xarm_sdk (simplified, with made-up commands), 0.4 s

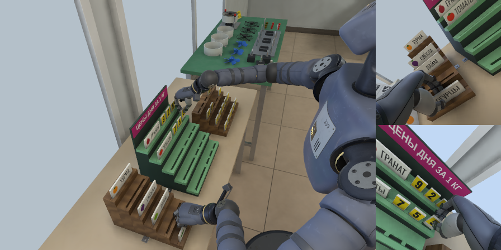R 606 -333 1013, 10 -8 -99, 99 -11 11, 1, tips 15 38 124, 23 54 125, 5 53 125, -10 42 56, -22 41 51. L 487 121 862, 23 -4 -97, -96 13 -24, 19, tips 15 -29 124, 24 -63 125, 6 -63 126, -10 -41 66, -22 -39 59. Base. Camera 333 587 1729, 20 -74 -64, -97 -23 -4
right.set_servo_cartesian([605.8, -332.5, 1013.3, 173.6, 4.1, 83.0])
right.set_gripper_position(7)
right.move_thumb(15.1, 37.7, 123.7)
right.move_index(22.9, 54.0, 125.4)
right.move_middle(5.5, 53.0, 124.9)
right.move_ring(-10.3, 41.8, 56.5)
right.move_little(-21.7, 41.4, 51.0)
left.set_servo_cartesian([486.8, 120.8, 862.0, -166.3, -0.4, -97.7])
left.set_gripper_position(168)
left.move_thumb(14.5, -29.4, 124.3)
left.move_index(23.9, -63.3, 125.3)
left.move_middle(5.8, -63.5, 125.7)
left.move_ring(-10.1, -40.6, 65.7)
left.move_little(-21.7, -39.5, 59.4)
base.move(0.0, 0.0, 0.0)

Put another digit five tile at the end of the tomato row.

right.set_servo_cartesian([605.3, -333.9, 1005.1, 174.2, 2.2, 86.4])
right.set_gripper_position(0)
right.move_thumb(16.1, 55.7, 116.7)
right.move_index(20.9, 44.0, 121.4)
right.move_middle(5.5, 44.9, 120.6)
right.move_ring(-10.6, 42.0, 56.3)
right.move_little(-21.1, 40.7, 51.8)
left.set_servo_cartesian([486.7, 120.6, 862.1, -166.4, -0.4, -97.7])
left.set_gripper_position(170)
left.move_thumb(14.6, -29.4, 124.3)
left.move_index(23.9, -63.4, 125.3)
left.move_middle(5.8, -64.0, 125.7)
left.move_ring(-10.1, -40.6, 65.6)
left.move_little(-21.4, -39.5, 59.1)
base.move(-0.1, 0.0, 0.0)
